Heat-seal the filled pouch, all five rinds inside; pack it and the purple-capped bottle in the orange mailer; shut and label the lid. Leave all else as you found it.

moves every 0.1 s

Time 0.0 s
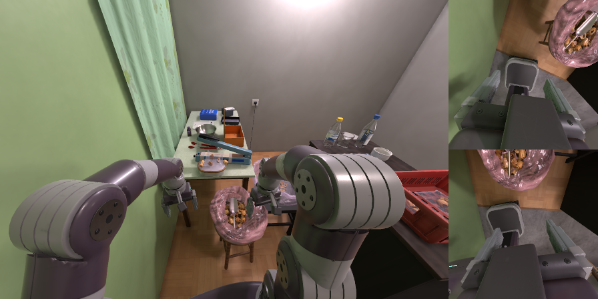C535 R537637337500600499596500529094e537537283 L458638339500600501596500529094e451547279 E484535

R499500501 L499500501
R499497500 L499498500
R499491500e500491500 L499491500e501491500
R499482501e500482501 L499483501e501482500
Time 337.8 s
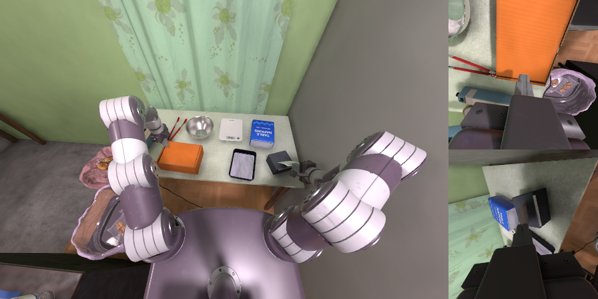C555 R591671347490568572510573432000e583565291 L417671379500600503485503401000e433569327 E500555

R453490507502489501500
R441488509502486502500
R441488509502486502500e478492511 Le499501500
R442488508502485502500
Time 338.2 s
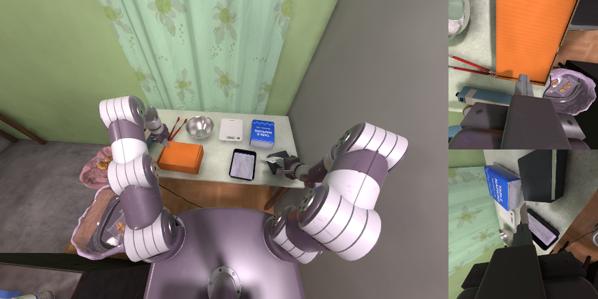C555 R568666351475566571521575437000e574562295 L417671379501600503485503401000e433569327 E500555

R442488508503485502500
R441488508503485502500
R442488508502485502500
R442489508502485503500
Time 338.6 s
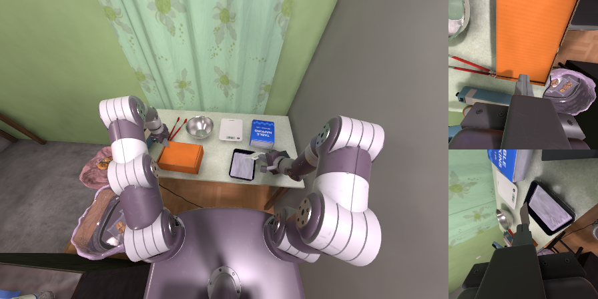C555 R544662354459564566531577445000e563559297 L417671379500600503485503401000e433569327 E500555

R441490509502485503500
R443491509502486502500
R443493510502486502500
R442494511503486503500
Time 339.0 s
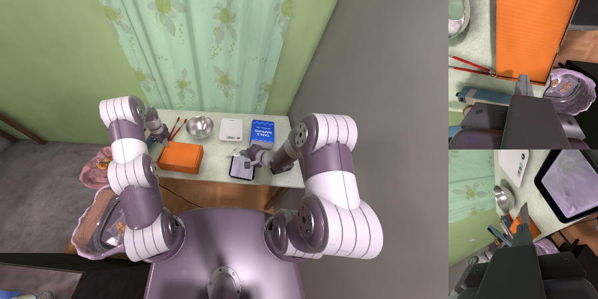C555 R520659358446561558539579453000e552559300 L417671379500600503485503401000e433569327 E500555

R443496511503486503500
R444498511502487502500
R444499512502487502500
R443500513502487502500
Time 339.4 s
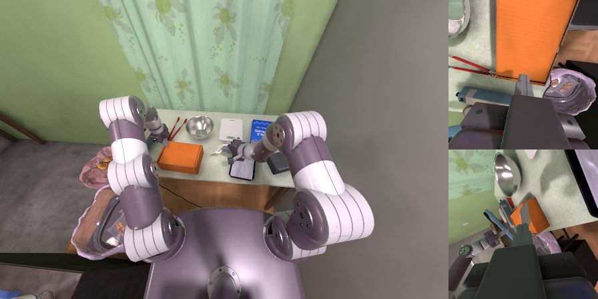C555 R497659364434558548545581463000e542562306 L417671379500600503485503401000e433569327 E500555

R444500512502487502500
R444500512502487502500
R444499512502487502500
R444499512502487502500
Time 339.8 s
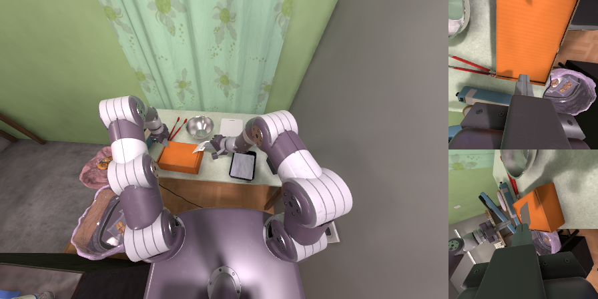C555 R473659369425556537549583474000e531568312 L417671379500600503485503401000e433569327 E500555

R445500512502488502500
R448503512502489502500
R451507511502490503500
R457515508502493504500
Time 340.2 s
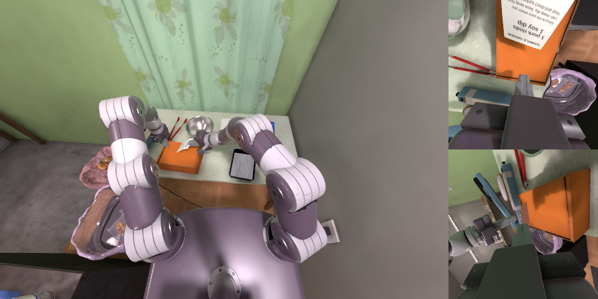C555 R452662374419553526550585483000e521577318 L417671379501600503485503401000e433569327 E500555

R463523506503496504500
R469528504502499504500e480538511
R476531503502500504500e483538510
R489529501
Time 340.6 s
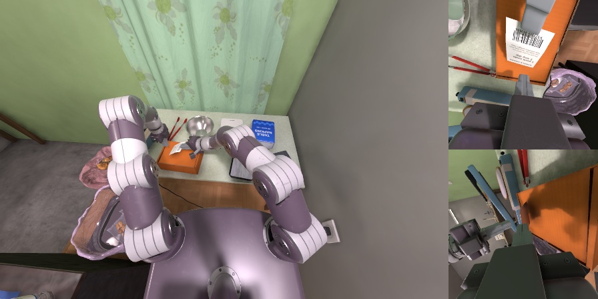C555 R440673375416548525546588486000e513591323 L417671379501600503485503401000e434568327 E500555

R501528499501500502500 L501500499
R507524498 L504506499
R509524498 L507516499
R508521498 L508520499
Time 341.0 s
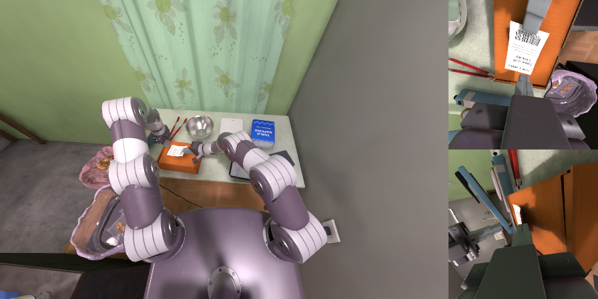C555 R441682375415547525545588487000e513601324 L418674379501600503485503401000e434570328 E500555

R507518498 L508520500
R505510499 L507519499
L506519499
R502503499499501499507 L505516500
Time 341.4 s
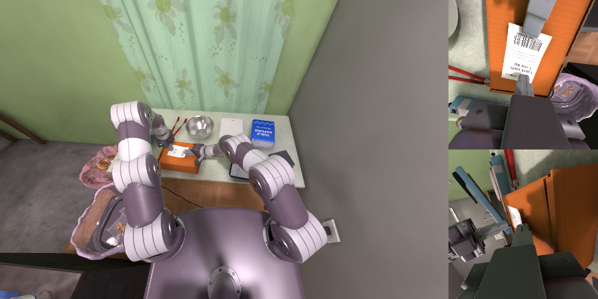C555 R443687375415546526544589488001e513605325 L421684379501600503485503401000e434575331 E500555

R502503499 L504515499
L503514499
L503514499
L502508499
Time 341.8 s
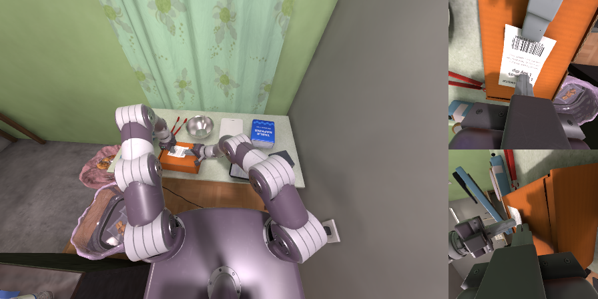C555 R443687376415546526544589489001e513605326 L422689379500600503485503401000e435579333 E500555

hold
hold
R502498499498500499514
R504494499
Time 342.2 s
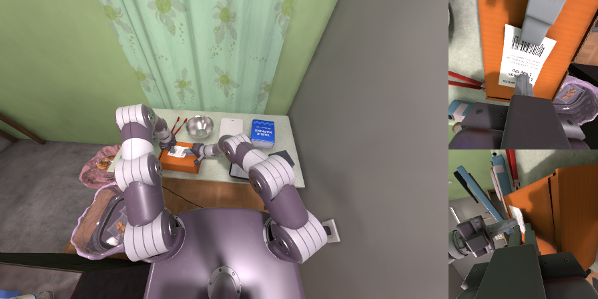C555 R442685376415546526544589489015e513605326 L422689379500600503485503401000e435580333 E500555

R513496497
R523497495498501499500 L501504499
R526496495
R525493496499500500509 L501503499
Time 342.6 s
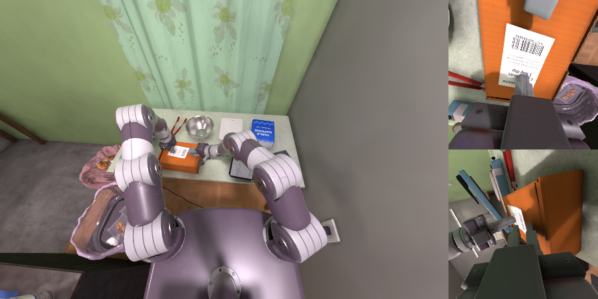C555 R451684374415546526545589487024e517600326 L422689379500600503485503401000e434580333 E500555

R528484495 L500496501
R533475495500500500508 L498489504
R536468494 L494489507
R536467493500499499509 L493496506
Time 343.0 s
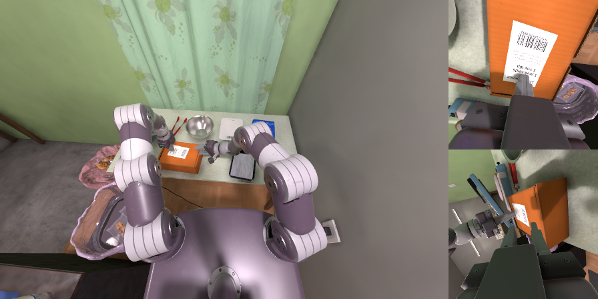C555 R464674372415547526545588487042e525589324 L420686381501600503485503401000e434579332 E500555

R536467493 L495506504
R536467494500499500508 L499510502
R536467494 L501507500
R534468494 L502501499
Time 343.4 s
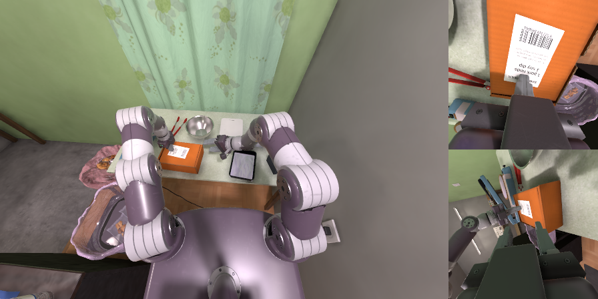C555 R479661370415547526545588487049e535576321 L419689382500600503485503401000e433582333 E500555

R522480496 L505495497
R508492498 L510490496
L517491495
R500498499500500500500 L520498493
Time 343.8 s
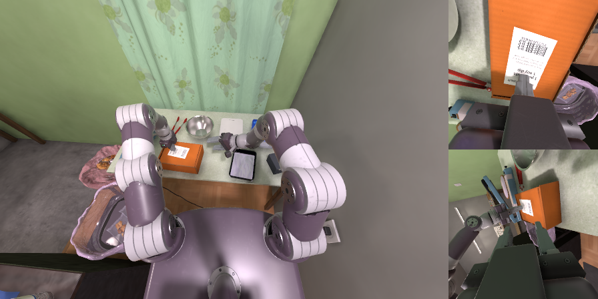C555 R483658369415547525545588487049e539572319 L424686381500600503485503401000e435579332 E500555

R501499499 L515505495
L506510497
L501508499
L501501499
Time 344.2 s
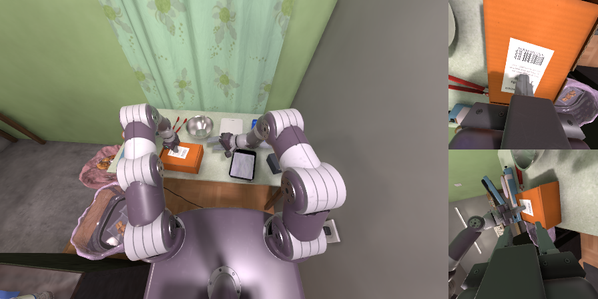C555 R482658369415547525545588487049e539572319 L426689380500600503485503401000e437579333 E500555

L504495499
L509489497
L515491495
L519498493
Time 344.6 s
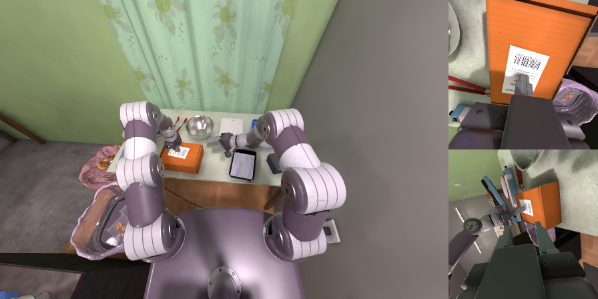C555 R483658369415547525545588487049e539572319 L431686379500600503485503401000e439576332 E500555

L514506495
L506509498
L500507500
L500501499
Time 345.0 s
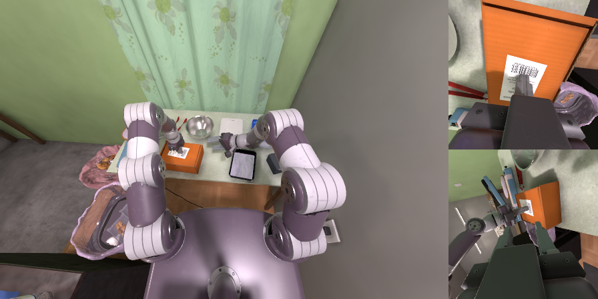C555 R482658369415547525545588487049e539572319 L433689378501600503485503401000e441577333 E500555

L504495498
L509489497
L515491495
L519497493
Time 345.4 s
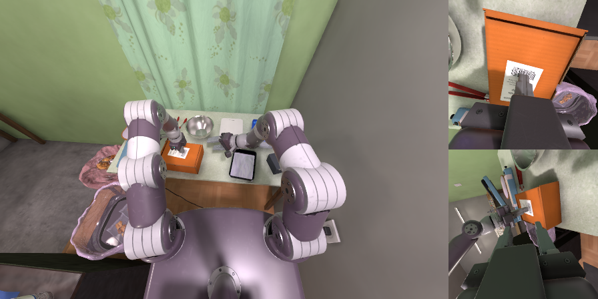C555 R483658369415547525545588487049e539572319 L438686377501600503485503401000e443575332 E500555

L514506494
L506510498
L501508499
hold
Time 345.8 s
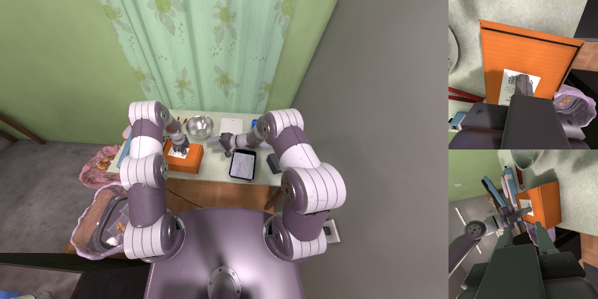C555 R482658369415547525545588487049e539572319 L440689376501600503485503401000e445576333 E500555

hold
L498484498500500500510
L495466496500500500519
L488456492
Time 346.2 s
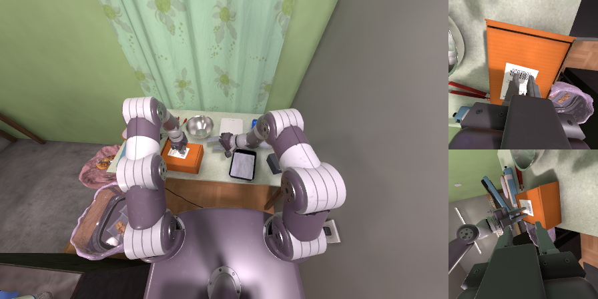C555 R483658369415547525545588487049e539572319 L439680375500600504485504401019e445571330 E500555

L482458486500500500515
L478460484e488470480
L477461483499500500516e489472479
L476461484e489473477
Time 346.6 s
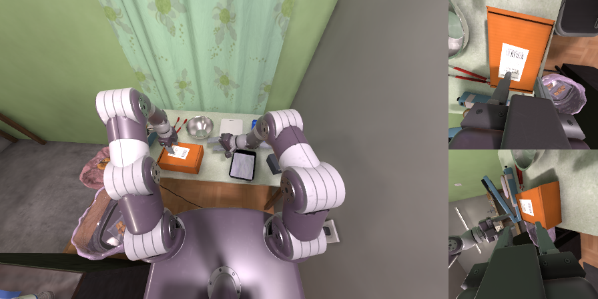C555 R483659369415547525545588487049e539572319 L430665369501600504485504401050e441559321 E500555

L478464484e491478478
L486475489500500500500e495486485
Le498496495
hold
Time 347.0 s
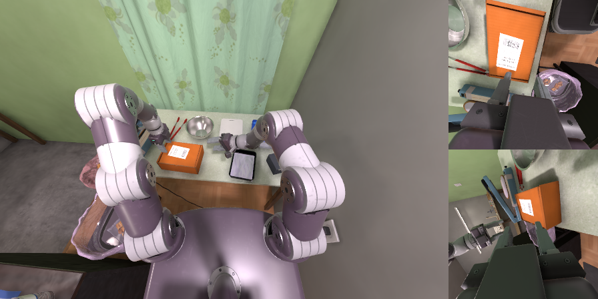C555 R483659369415547525545588487049e539573320 L425657366501600504485504401050e439553315 E500555

hold
hold
hold
L501498498
